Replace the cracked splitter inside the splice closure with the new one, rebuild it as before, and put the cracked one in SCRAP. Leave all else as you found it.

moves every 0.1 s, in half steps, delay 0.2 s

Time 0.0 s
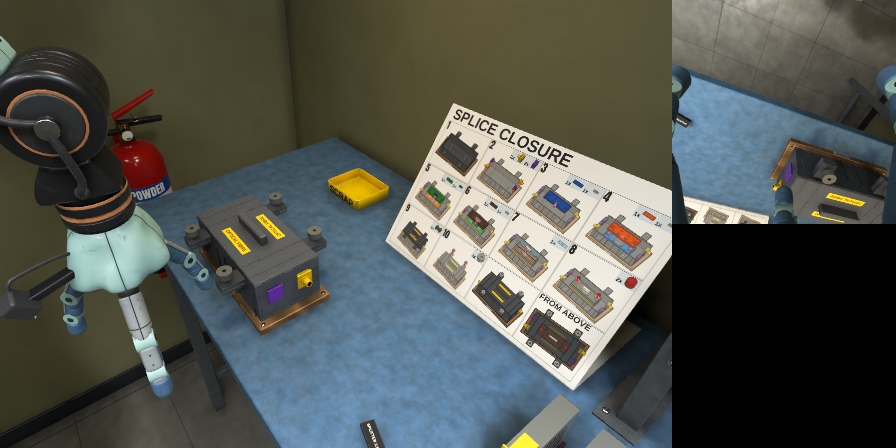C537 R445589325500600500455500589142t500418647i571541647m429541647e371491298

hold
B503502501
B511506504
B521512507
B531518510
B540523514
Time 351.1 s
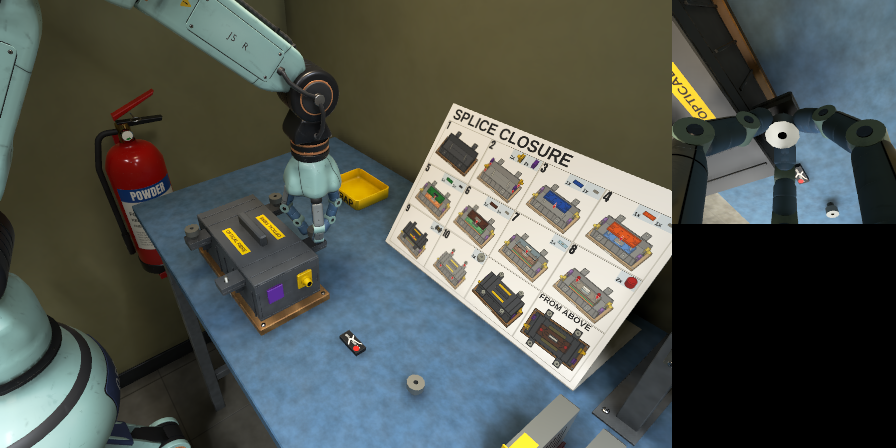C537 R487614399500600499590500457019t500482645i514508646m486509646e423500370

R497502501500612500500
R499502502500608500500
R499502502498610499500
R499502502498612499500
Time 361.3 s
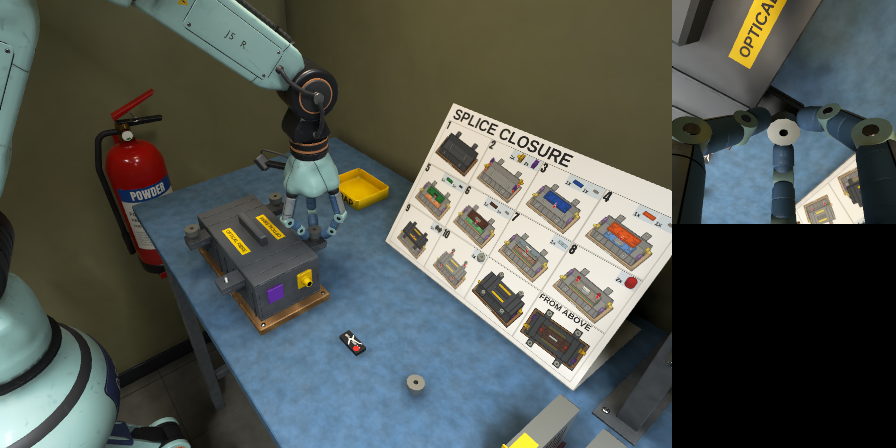C537 R487613399500600500573500569024t500480645i517510646m482510646e422500369

R500500500500388500500
R500500500500390500500
R502500501502388501500
R500500500502388501500
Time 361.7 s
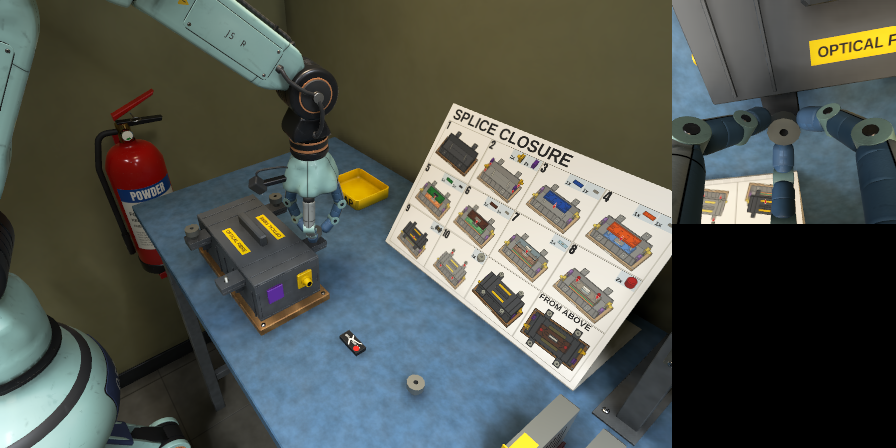C537 R487613399500600500508500600024t500480645i517510646m482510646e422500369

R500500500501390498500
R500500500501388498500
R500500500500390500500
R500500500500390500500
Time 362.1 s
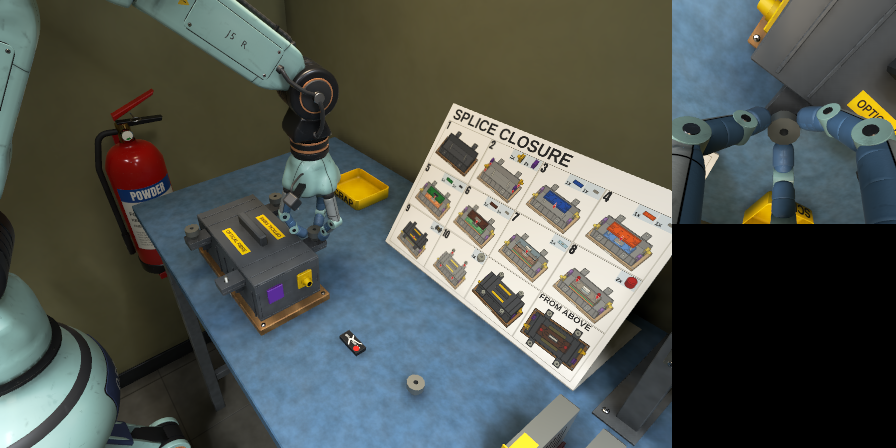C537 R487613399500600500423500564024t500480645i517510646m482510646e422500369

R500500500500396500500
R500500500500436500500
R500500500500478500500
hold
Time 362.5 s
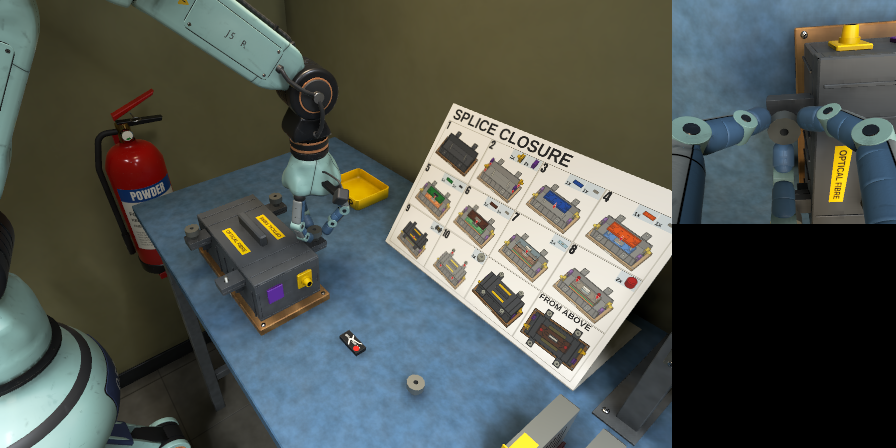C537 R487613399500600500401500488024t500480645i517510646m482510646e422500370

hold
R500502500t500502502i497498501m503499501
R500504500
Rt500503501i501500501m499501501
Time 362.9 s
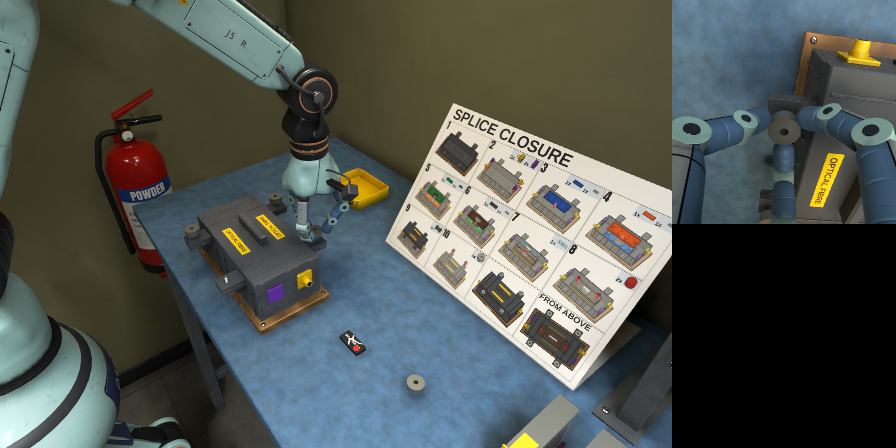C537 R487613399500600500402500478024t500480645i517510646m482510646e422500370

R500502500502508501500t500503499i496498498m504498498
R500502500500546500500t500508496i489494494m511494494
R500502500500588500500t500512493i483490490m517490490
R500500500500606500500t500513493i482490490m517489490
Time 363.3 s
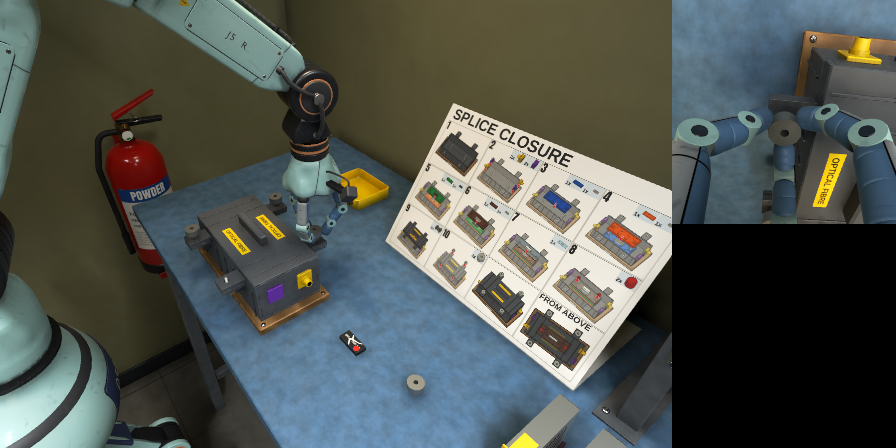C537 R487613399500600500401500486022t500482647i516509647m483510647e423500370

R498500499500608500500t500512494m516490491
R498500499500610500500
R500500500499610502500
R500500500499610502500m516492492
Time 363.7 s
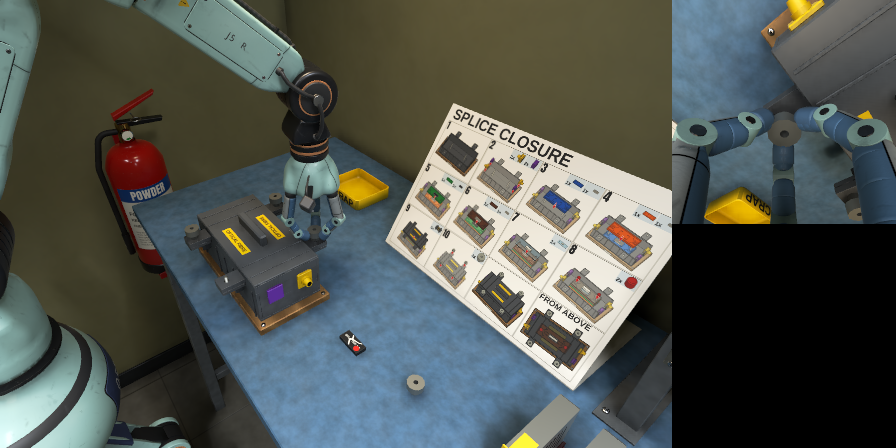C537 R487614399500600500420500560019t500483646i515508646m484508646e423500369

R500500500500612500500
R500500500500610500500
R500500500499610502500
R500500500499612502500
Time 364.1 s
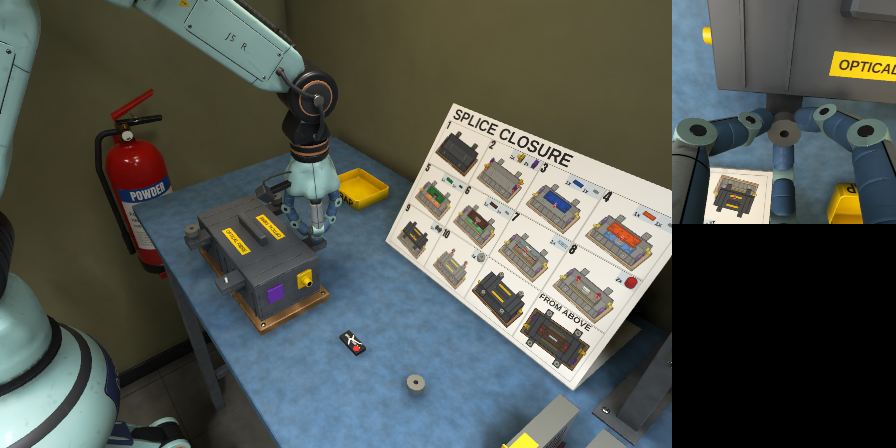C537 R487614399500600500492500600019t500483646i515508646m484508646e423500369

R499500502500612500500
R499500502498610499500
R500500500500610500500
R500500500500610500500
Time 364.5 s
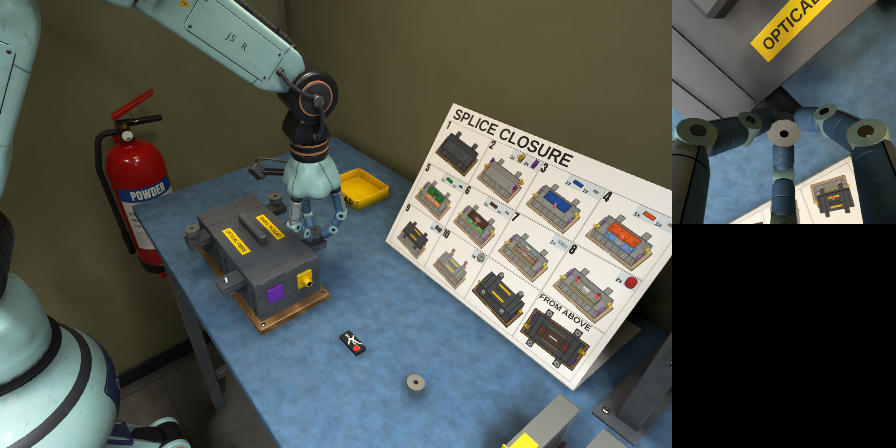C537 R487614399500600500569500572019t500483646i515508646m484508646e423500369

R500500500499610502500
R499500502499612502500
R500500500500610500500
R500500500500608500500
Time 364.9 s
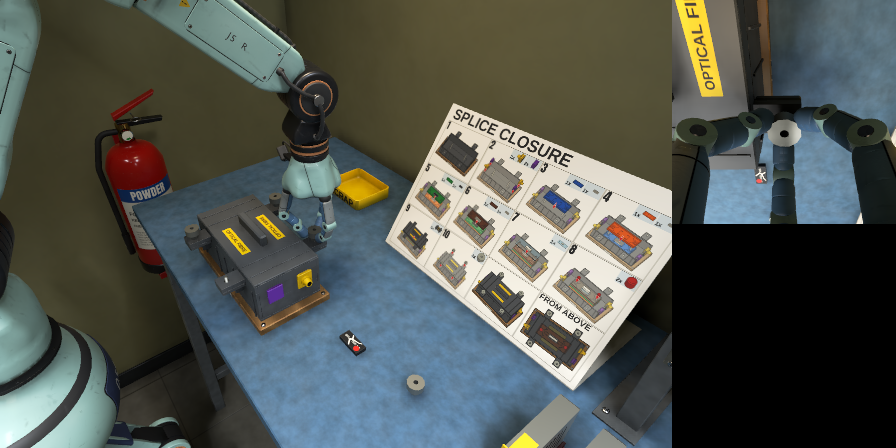C537 R487614399499600500600501496019t500483646i515508646m485508646e423500370

R502500501500610500500
R502500501498612499500
R500500500498612499500
R500500500500610500500
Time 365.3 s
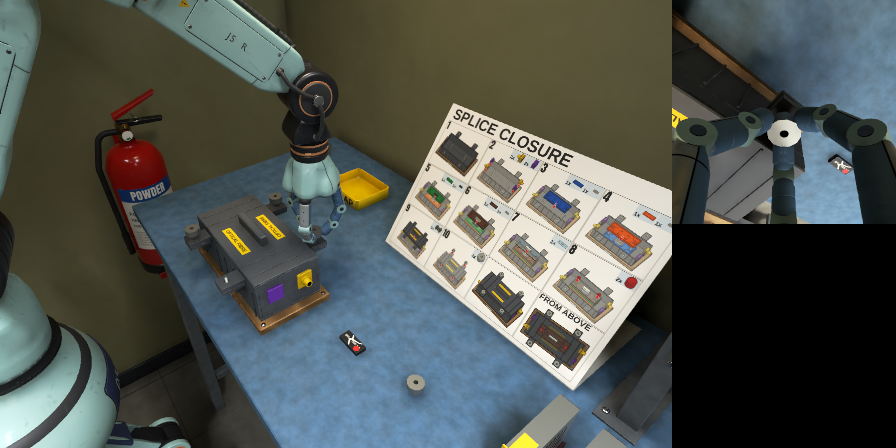C537 R487614399500600500564500423019t500483646i515508646m484508646e423500370

R502500501500608500500
R502500501500608500500
R500500500500612500500
R500500500500610500500
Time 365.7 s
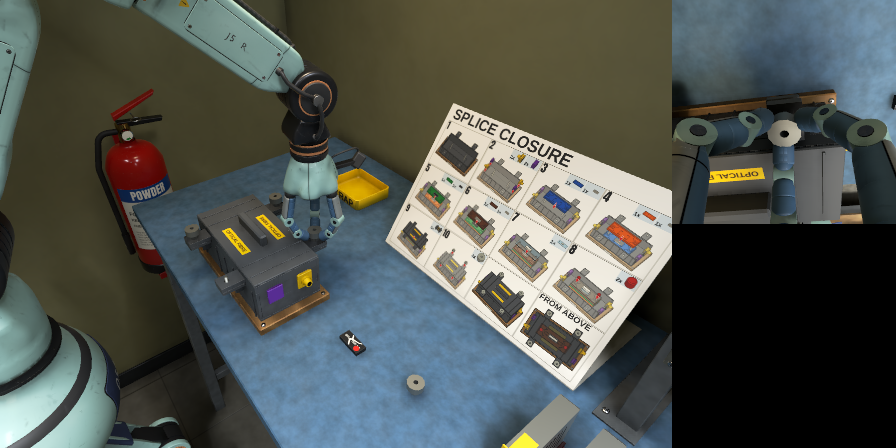C537 R487614399500600500486500401019t500483646i515509646m484508646e423500370

R500500500499604502500
R500500500499562502500
R500500500500524500500
hold
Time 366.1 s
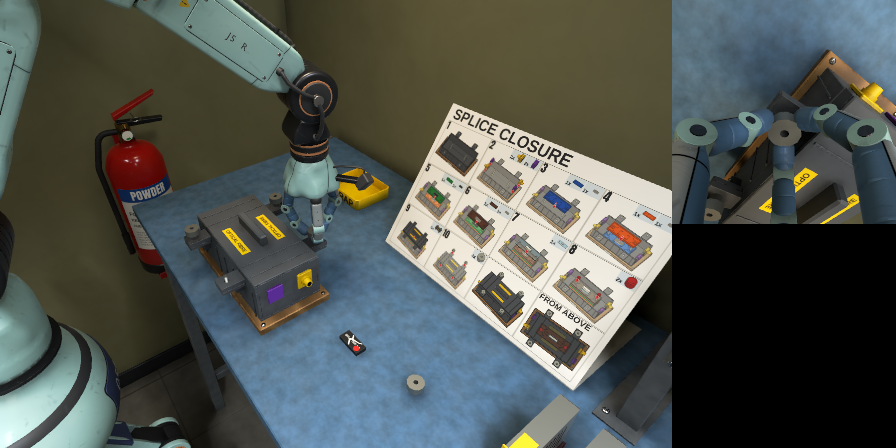C537 R487614399500600500421500438019t500483646i516508646m485508646e423500370

hold
R500496500t500510495i486494493m512494494
R500494500500492500500t500503499i495498498m504498498
R500494500500452500500t500499500i501500500m499500500
R500496500500410500500t500497500i503501500m498501500
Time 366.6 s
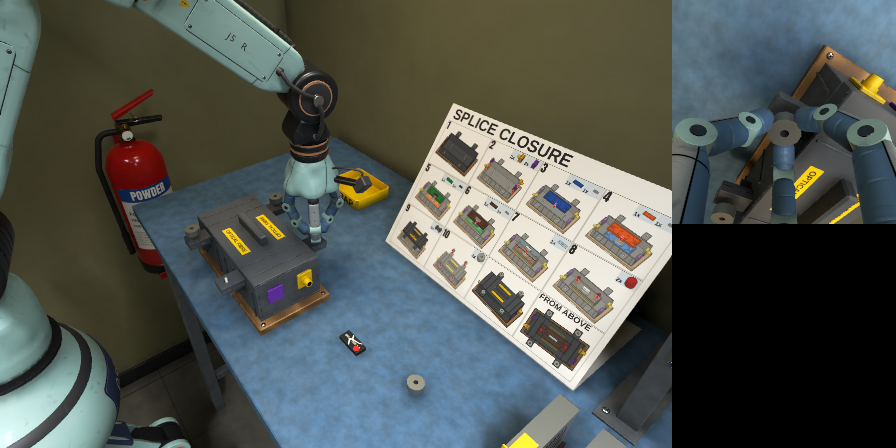C537 R487614399500600500418500442019t500483646i516509646m485509646e423500370

R500496500500394500500t500497500m498502500
R500498500501392498500
R500500500503388499500
R500502500502390501500t500499500i501501500
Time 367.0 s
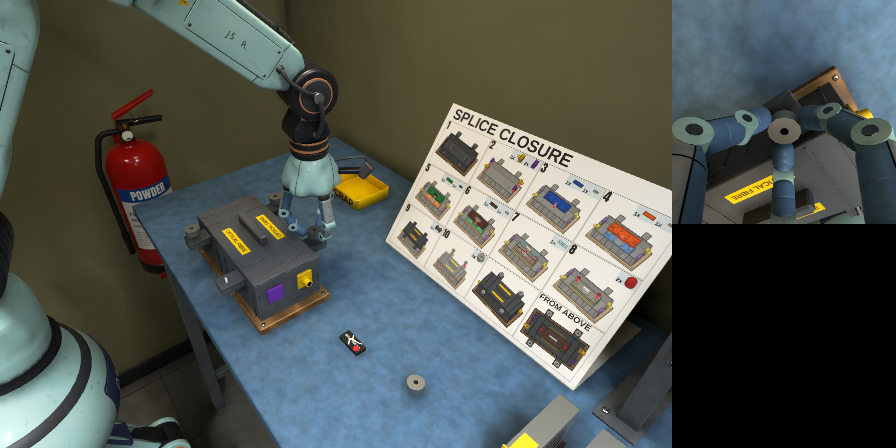C537 R487613399500600500461500408025t500480646i518510646m482510646e423500370

R501500498500390500500t500499500m499501500
R500500500500392500500t500499500i501501500
R500500500500390500500t500499500
R500500500500390500500
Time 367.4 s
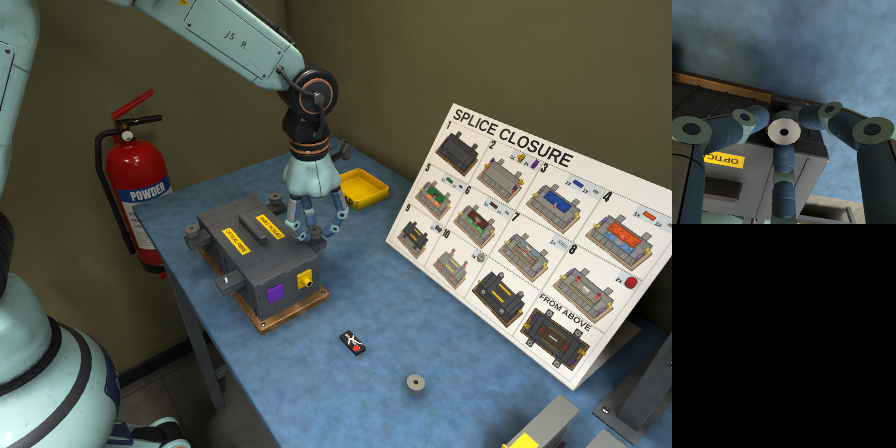C537 R487613399500600500543500410028t500478646i519511646m481511646e422500369

R500500500500390500500
R500500500502390501500
R500500500502390501500
R500500500501390498500
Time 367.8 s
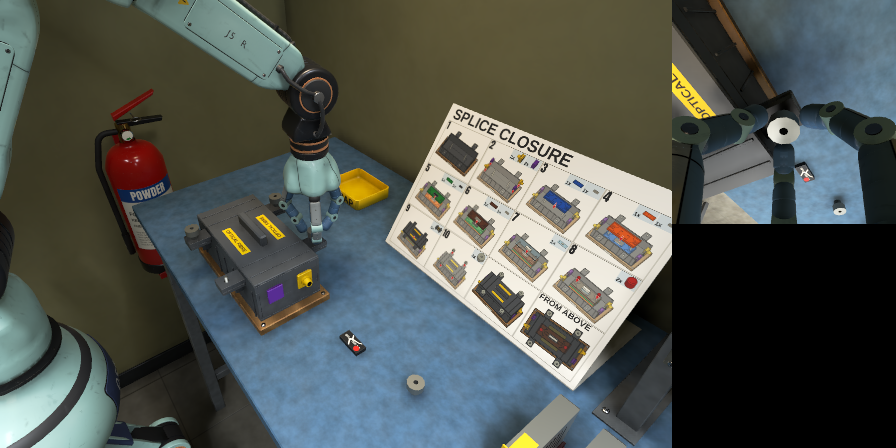C537 R487613399500600500596500472029t500477646i520511646m480511646e422500370

R500500500501390498500
R500500500500392500500
R500500500500388500500
R500500500500390500500
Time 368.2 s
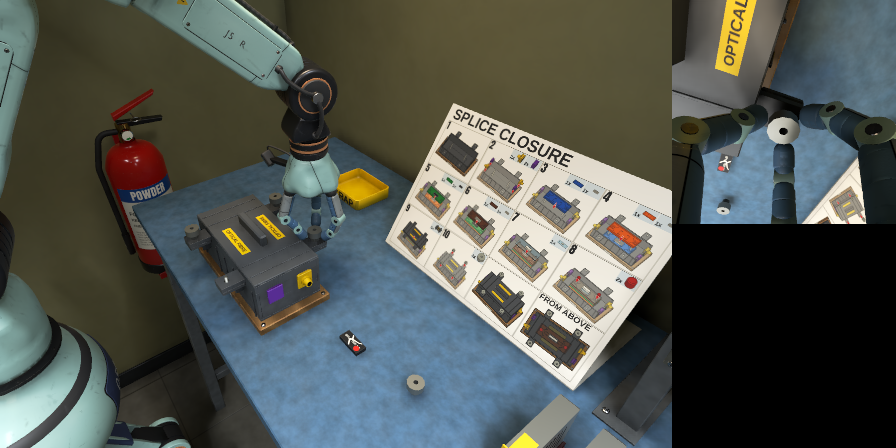C537 R487613399500600500585500552030t500477646i520511646m480511646e422500369

R500500500500392500500
R500500500500390500500
R500500500500390500500
R500500500500390500500
